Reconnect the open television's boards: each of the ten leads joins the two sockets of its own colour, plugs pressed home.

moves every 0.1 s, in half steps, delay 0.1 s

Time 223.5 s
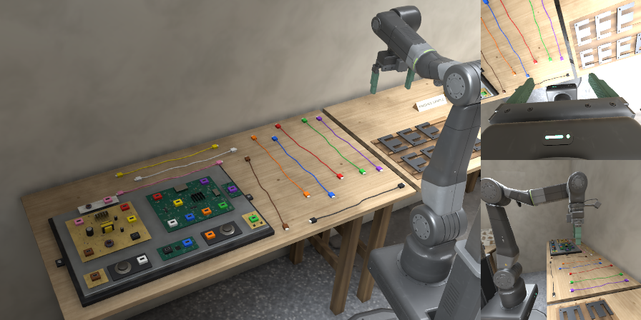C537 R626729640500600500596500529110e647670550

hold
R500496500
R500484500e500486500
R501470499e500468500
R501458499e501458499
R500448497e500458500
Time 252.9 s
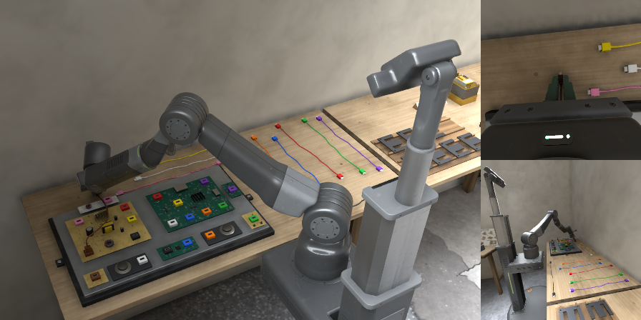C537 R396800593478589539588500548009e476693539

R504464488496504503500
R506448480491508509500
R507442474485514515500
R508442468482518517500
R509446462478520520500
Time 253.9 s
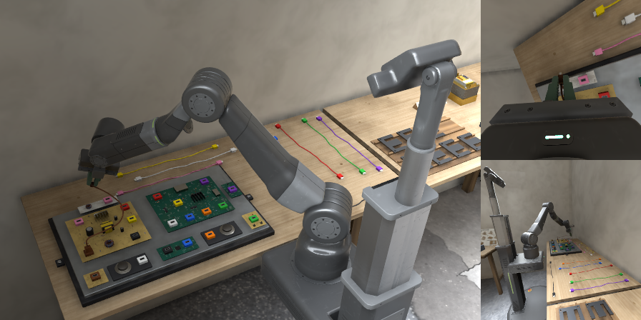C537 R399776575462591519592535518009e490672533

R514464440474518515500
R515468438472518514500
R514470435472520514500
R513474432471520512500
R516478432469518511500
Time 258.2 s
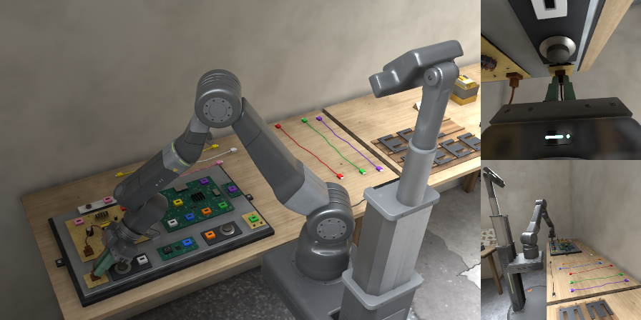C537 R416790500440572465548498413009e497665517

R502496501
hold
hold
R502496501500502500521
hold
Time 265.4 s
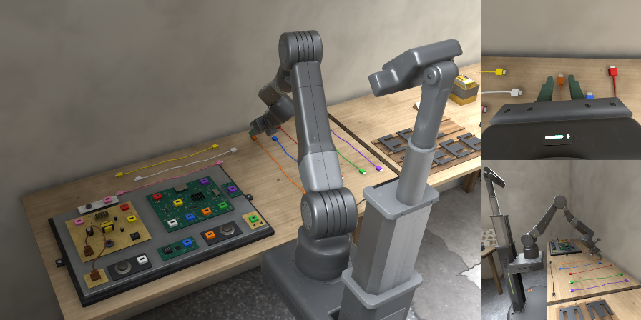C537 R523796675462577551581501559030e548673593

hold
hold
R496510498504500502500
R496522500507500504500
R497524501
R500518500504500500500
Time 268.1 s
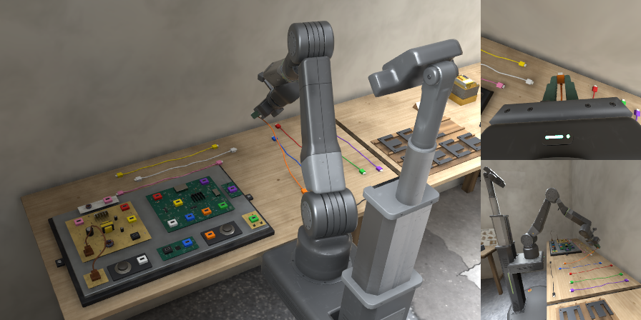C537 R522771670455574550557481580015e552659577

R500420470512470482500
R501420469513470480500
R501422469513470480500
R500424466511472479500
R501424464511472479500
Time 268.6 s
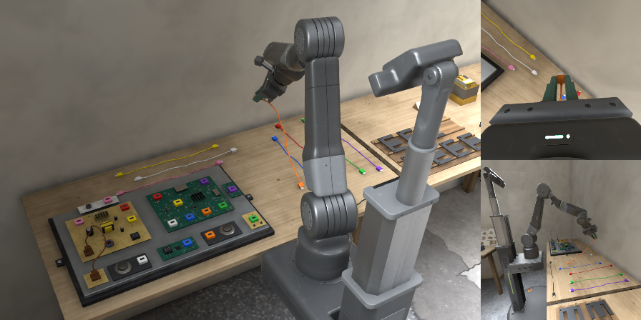C537 R522750662455577545527463589015e555649560

R501424460511472479500
R501428455511472479500
R500432453512472477500
R502436449510474476500
R502440442509474475500
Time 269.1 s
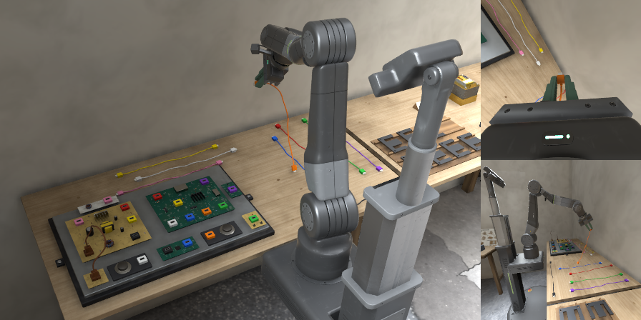C537 R522730652460581543494451587015e558643543

R503448436509474475500
R502456433506474476500
R501468430504474475500
R503478427502472474500
R503486427501472473500
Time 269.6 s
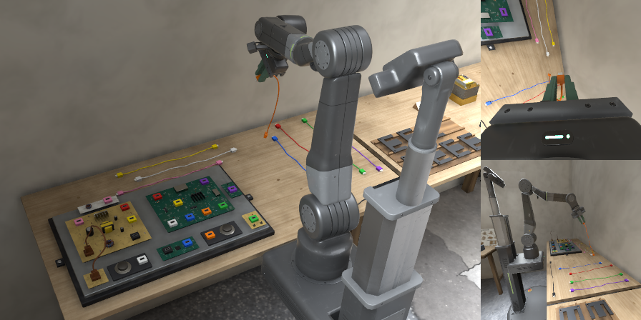C537 R523717634469587540462451578015e563640525

R502494428501474473500
R503504431500474475500
R502508433498474474500
R501514439496474473500
R499520443494474472500
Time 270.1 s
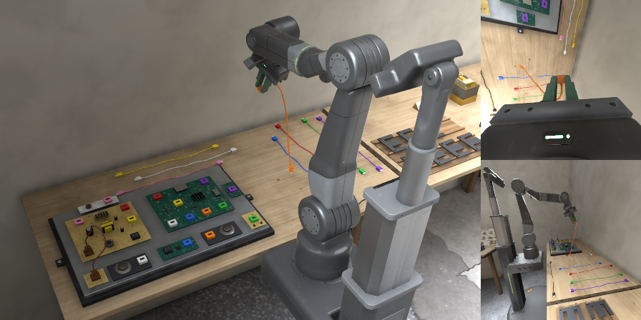C537 R524716615483592534432464564015e569639513

R498526449494476472500
R495530454494476474500
R492532460494476474500
R492534464494476472500
R488536467500478470500
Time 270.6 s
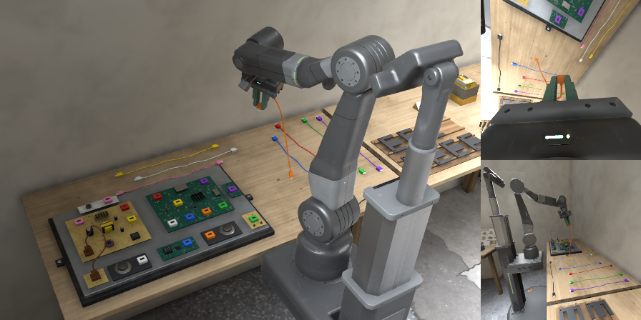C537 R523723601500596527413487547015e571640512

R487536466506478472500
R483534468514480474500
R484532471519480476500
R480532474520480479500
R479530475522480480500
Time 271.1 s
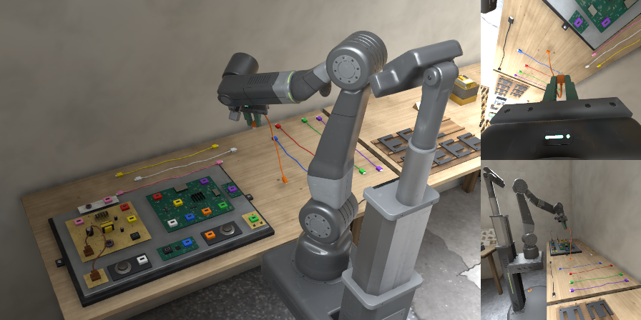C537 R519733593519591537404509528015e568639516

R479530475523478483500
R477530474524476485500
R475530475524474488500
R472530476524472490500
R472530476520472492500
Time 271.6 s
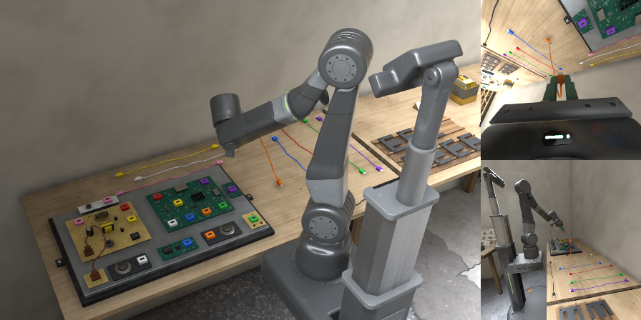C537 R512741586522576561403520511015e562639518

R470530475519470494500
R468532474520468497500
R465536472519468499500
R460540469514466503500
R454546467511466506500
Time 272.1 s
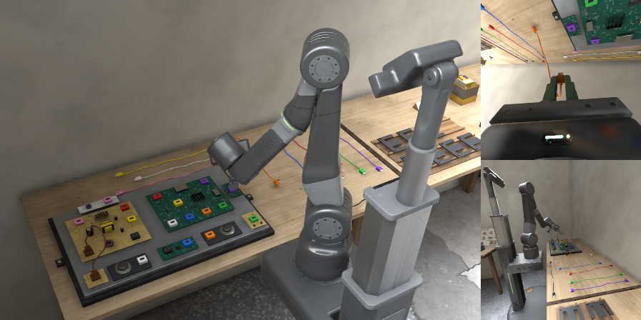C537 R504750578505561579404525487015e551640519

R452554463503466511500
R448562461496466516500
R452572463488472518500
R457578466480478516500
R469574477477486513500
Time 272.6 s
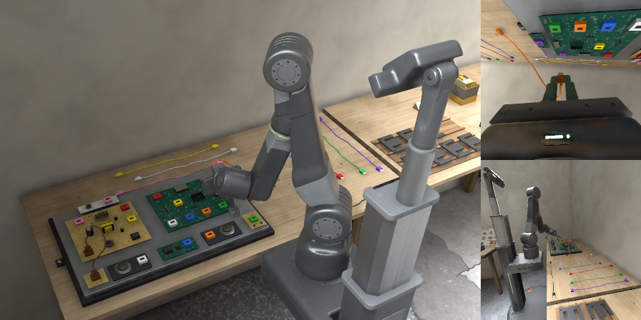C537 R490766568475558577410515459015e532645523

R484564487479494509500
R493546496487498507500
R497530501494500503500
R500514500
hold
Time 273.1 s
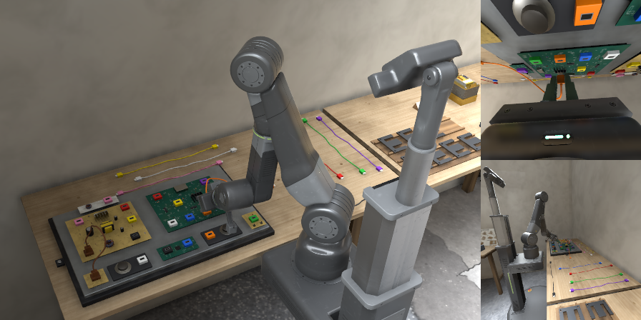C537 R486781564465566566412502452015e517652533

R502498501
hold
hold
hold
R503500504
hold
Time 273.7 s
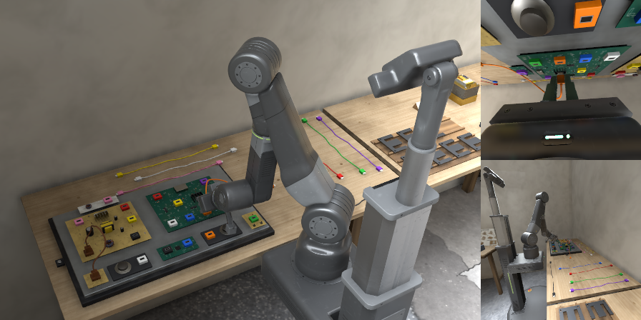C537 R486782564465567566412501452015e517653534

R503498504
hold
hold
hold
R499512497498498504500
R499524497497496505500
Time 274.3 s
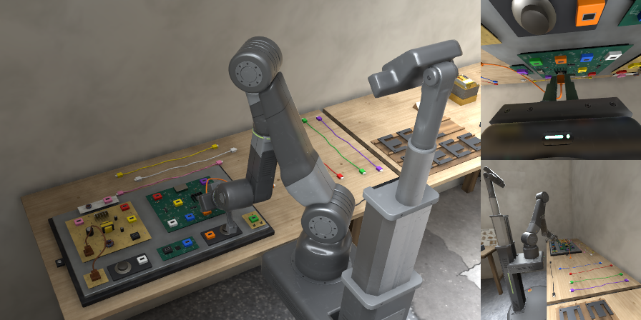C537 R486782565465567566412501452015e517653534

R498530499
R500526500
R500522500
R503518499
R502518501
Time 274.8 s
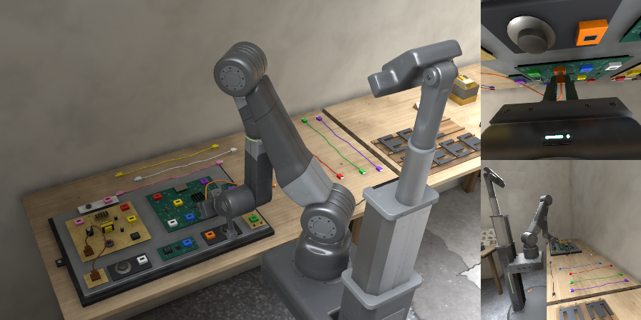C537 R485788564463566565413499451015e508659540

R502524501
hold
hold
R503508499
R503500499
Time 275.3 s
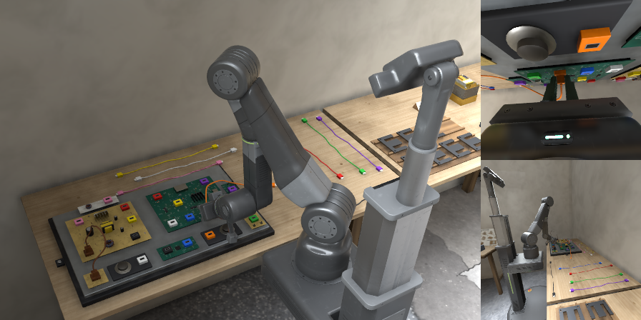C537 R485790565462565566413499451015e505662541

hold
hold
R503500499498500499515
hold
R503498499
hold
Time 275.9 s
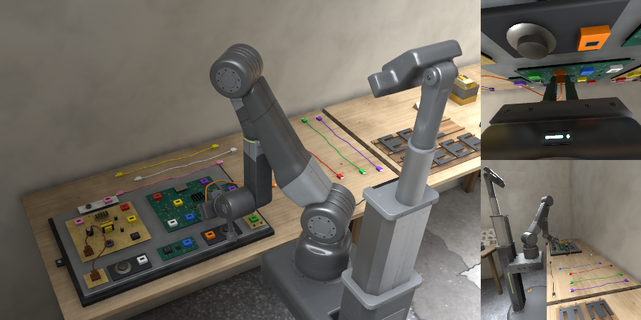C537 R485790565462566565413499451015e507661541

hold
hold
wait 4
R500498500
hold
R503494499
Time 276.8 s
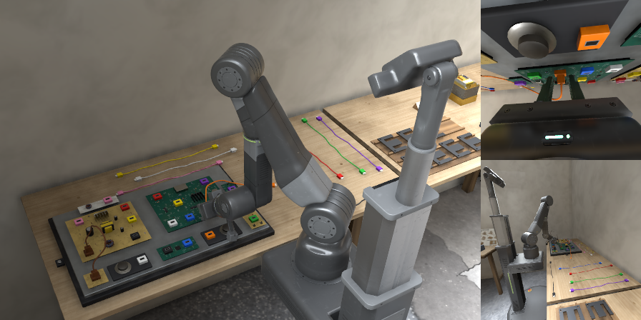C537 R485789564463567564413499451030e507660541

R505476496499502502500
R506456494498508508500
R506448494496516516500
R504454497495522522500
R503460499495524527500
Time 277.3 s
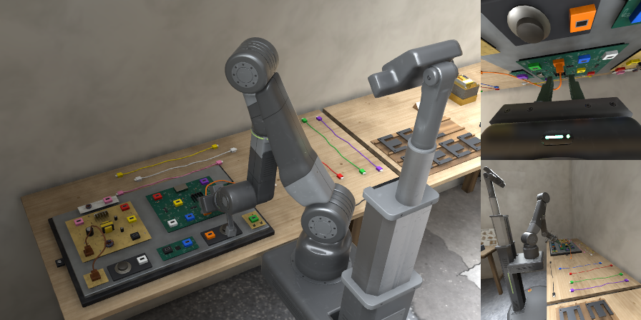C537 R486781563463566566410492456030e517653535

R502464501494524528500
R502466501492524528500
R502468501492526528500
R500468500493524530500
R500468500493524530500
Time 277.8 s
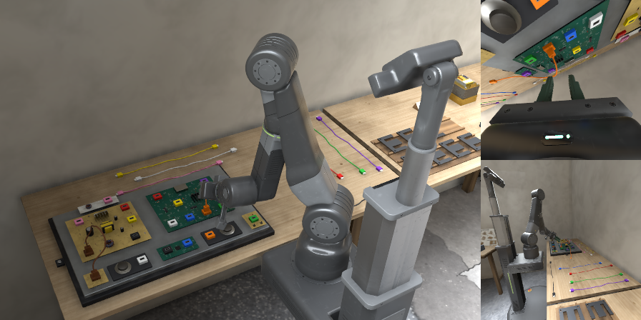C537 R486772563462561570408467479030e527648528

R504468502491524529500
R504468502492524528500
R504470505492524528500
R506472506491522529500
R510474507491524529500
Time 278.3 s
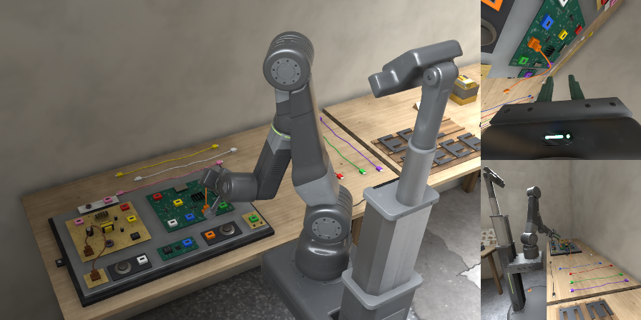C537 R487763564463556574419442503030e535644523

R512476511490524527500
R515482515491526525500
R522490518490528524500
R522498518490530522500
R523506521490532519500
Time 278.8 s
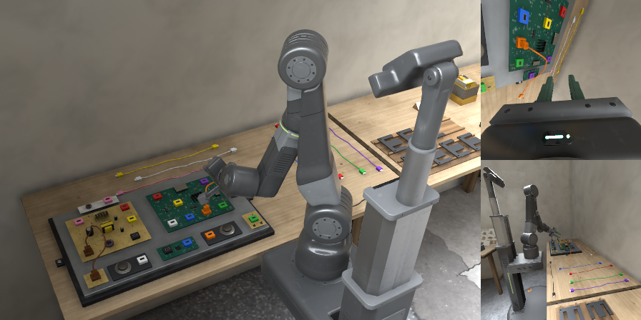C537 R490758567467554578440425526030e542642521

R521510520491532518500
R524512519491532518500
R524514519492532519500
R522516518492532519500
R522516518492532519500
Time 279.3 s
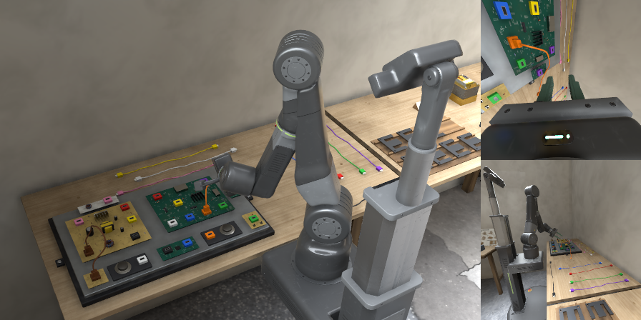C537 R496761572481556581465419548030e539643522

R522516518493534517500
R519516519495534518500
R520516518495534518500
R520516518498534517500
R520516518498534517500
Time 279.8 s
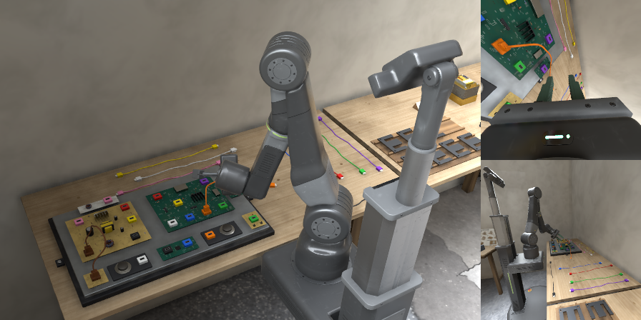C537 R502765577497559581497419559030e532645524

R520516518498534517500
R521516516500534518500
R521516516500534516500
R518514517500534516500
R518514517502534517500
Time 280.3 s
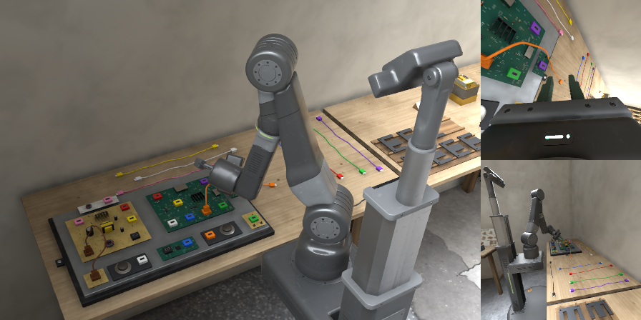C537 R507770582513561578529422556030e525648527

R518514517502534517500
R519514515502532517500
R519514515504532518500
R521512516505534516500
R518512517505534516500
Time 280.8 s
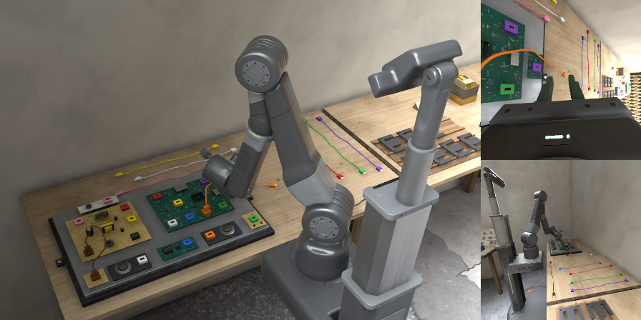C537 R512774586527562573557428540030e520651532

R518512517505534516500
R519512515506534514500
R519510515508534515500
R518510514507534517500
R518510514508534515500
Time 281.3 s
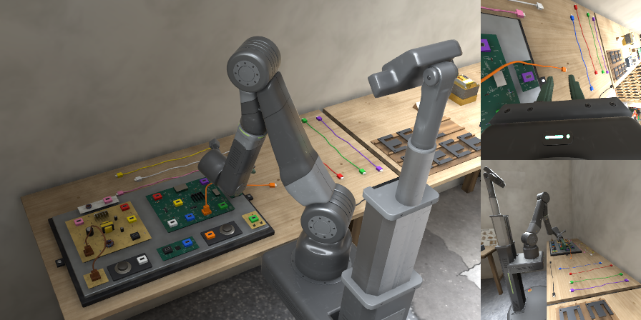C537 R517777591541564565576437514030e516654537

R519510515508534515500
R519508515508534515500
R519506515509534516500
R518506514510534515500
R518506514509534514500
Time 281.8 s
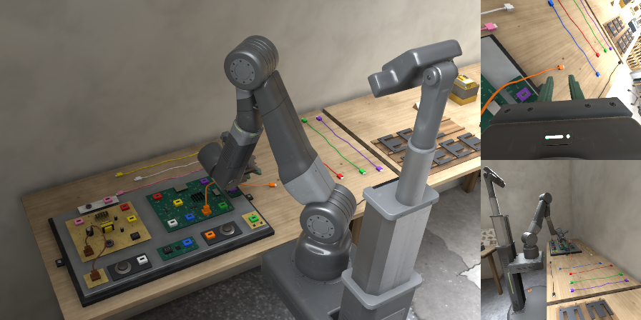C537 R521780595550566555585450483030e515656542

R519506515509534514500
R518504517510532515500
R518504514510532515500
R518504514510534515500
R519504515511534513500
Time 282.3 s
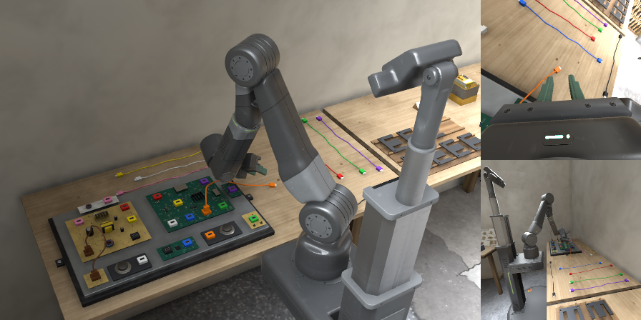C537 R526781599557569544580464453030e516657548

R518504514511534513500
R518504514511534513500
R518504514511534513500
R518506512512534511500
R518508514510534510500
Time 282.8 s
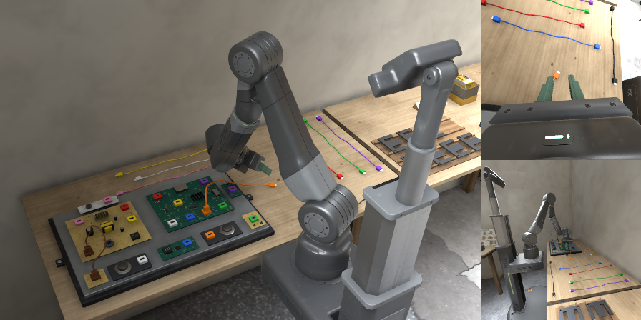C537 R530783603561573532564479426030e518658554

R516512513510536510500
R514514512510536510500
R515516510511534508500
R513520509510534507500
R511526506508532506500
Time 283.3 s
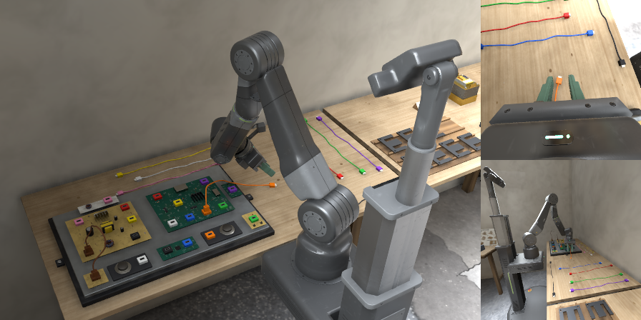C537 R534787607563576519536493407030e519661561

R509530505508528506500
R507532504507520504500
R504530502504512502500
R501518498
hold
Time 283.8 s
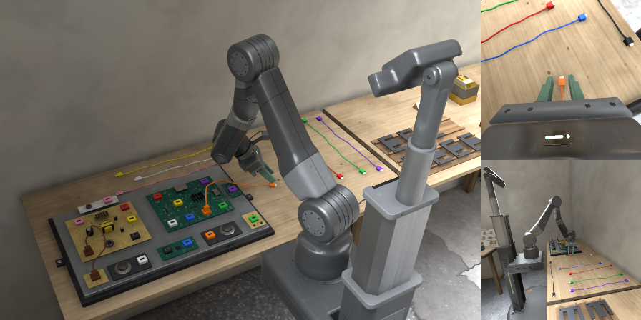C537 R536795609562578509515500401030e516667568

hold
hold
hold
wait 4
R502512496501502498500
R502522496502502496500
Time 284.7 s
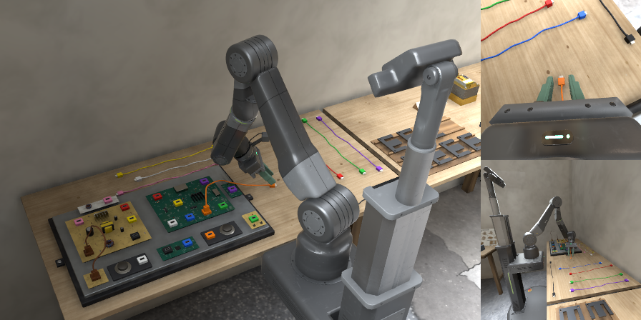C537 R536796608562578509514500401030e516667569

R503526499502502496500
R503522499
R501512498501500498500
hold
hold
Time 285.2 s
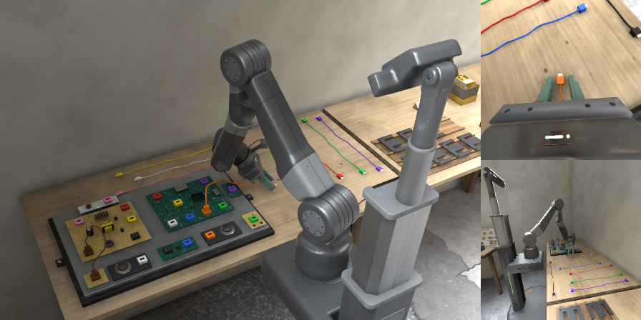C537 R536801608565576509513500401030e512672572

R502498501500500500470
hold
R501500498
hold
hold
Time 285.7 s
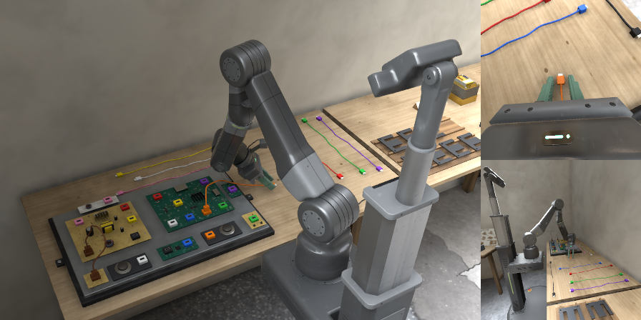C537 R536801608565576509513500401018e512672572

hold
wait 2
R498482495499500502500
R492464489496498503500
R483450477491490504500
R474444468483482507500
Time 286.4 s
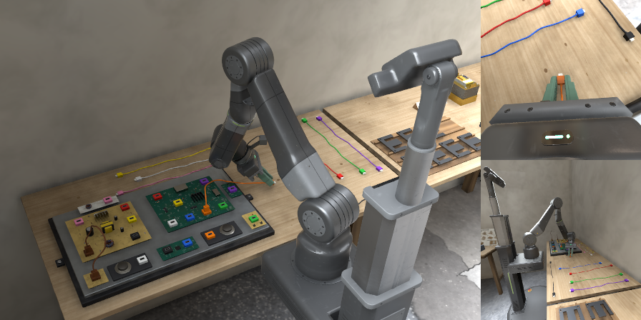C537 R535796607564577508515498401015e513669569

R469446461477478508500
R466452457476474507500
R463458455475472509500
R463462455476474510500
R464468458476474510500
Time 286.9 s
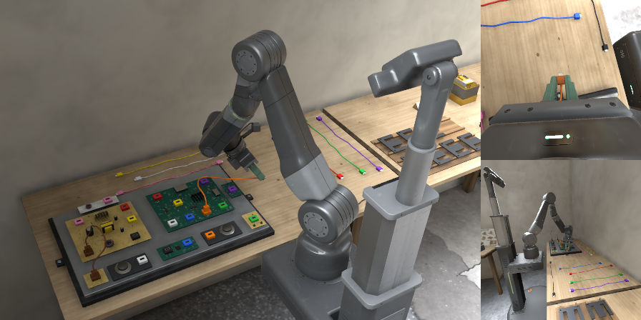C537 R525783596556583506538480410015e519657554

R464470456476472510500
R464472456476472510500
R464474456476472510500
R464476458476472510500
R464476458478472511500
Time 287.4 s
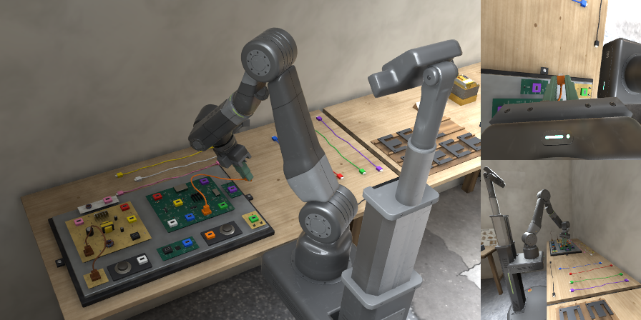C537 R515775584547588501563467429015e525651543

R464478458478472511500
R465480459476472512500
R465482459476472512500
R465482459478472511500
R466484457478472511500
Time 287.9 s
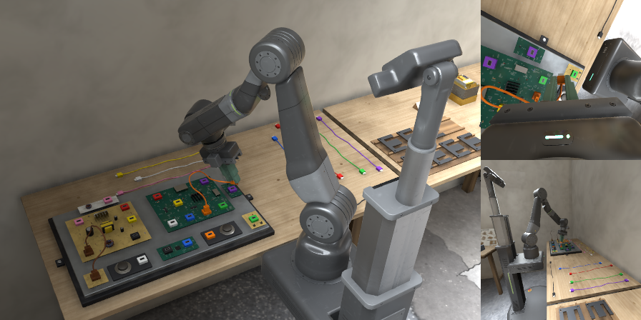C537 R505770573538592493582463457015e529648536

R465486459477472513500
R467488460477472513500
R468488458478472511500
R465490459478470511500
R465492459478470511500
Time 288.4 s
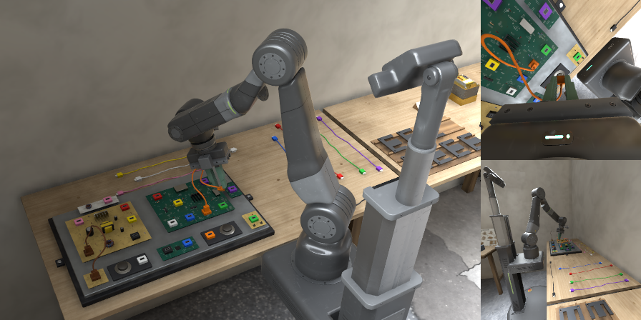C537 R495766561531594483594467489015e530647532

R468494458478472511500
R469494456477472513500
R471496457477472513500
R471500457476472510500
R473504456477472508500
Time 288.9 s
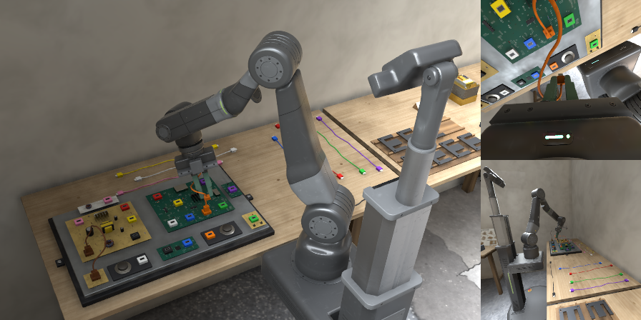C537 R486765549527592472595478521015e528647530

R476510456476474507500
R489520458472476506500
R501530464471480503500
R518540480469486499500
R528548494468492496500
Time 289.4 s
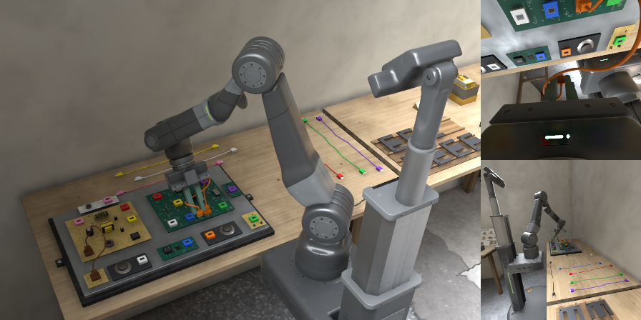C537 R482771538531584456588491546015e519651531

R529546504471498498500
R528538508479500500500
R520528509488500501500
R513518505496500500500
R506508501
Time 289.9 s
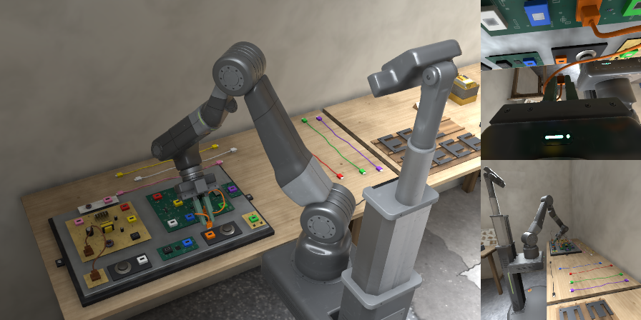C537 R488782540533573441587500549015e508660541

R504502500
R503500499500500500500
hold
R502500501
R503510504
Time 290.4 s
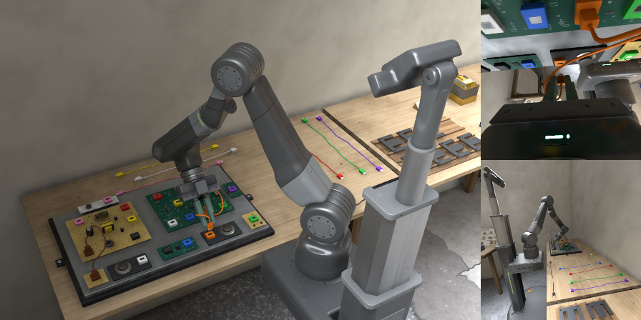C537 R489782540533573441587500549015e507660542

R502520505498500499500
R500524504
R501524503
R502520501
R503518499
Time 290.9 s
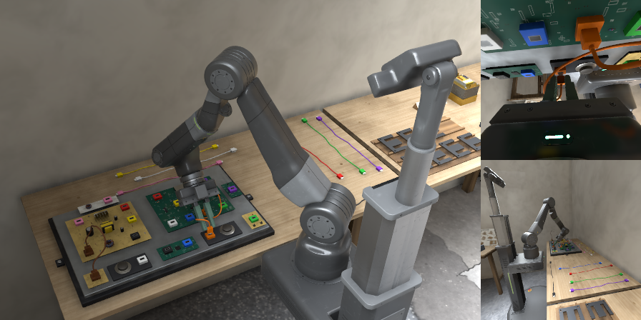C537 R489788541534573440587499549015e503664545

R503516499
R503516499
R503514499
hold
hold
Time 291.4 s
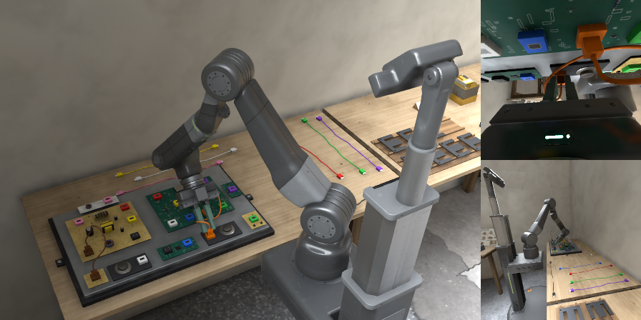C537 R489790541534571439587500549015e501666546

R503506499
R503498499
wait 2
R503498499500500500515
hold
R503496499
hold
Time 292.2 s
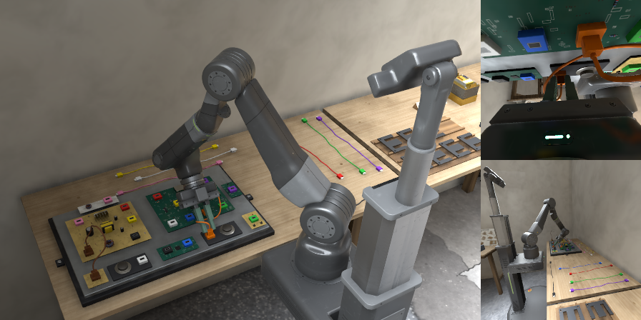C537 R489790541534573440587500549015e502665545

hold
hold
hold
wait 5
R499494502502500501500
R494476511507500504500
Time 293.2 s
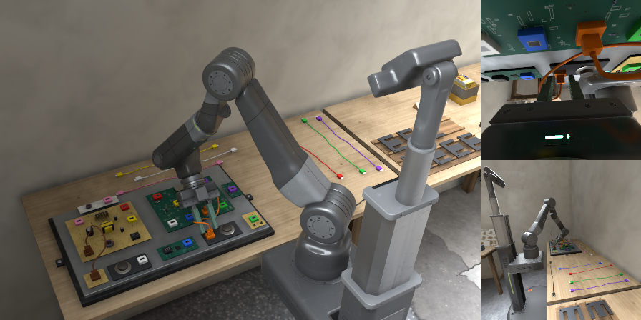C537 R489789541534572440587500549030e502665545

R490456522512500507500
R488444527521500511500
R485436528528500515500
R487430525532500517500
R491426520531500519500
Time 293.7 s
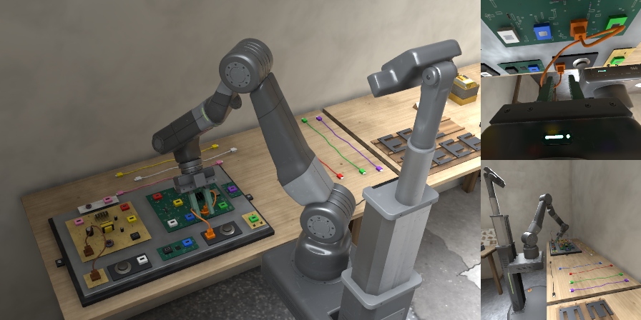C537 R485778547527583452587499549030e514655539

R494416515526498516500
R496404512520498513500
R501402512510500510500
R508410515502500508500
R521434534501504512500
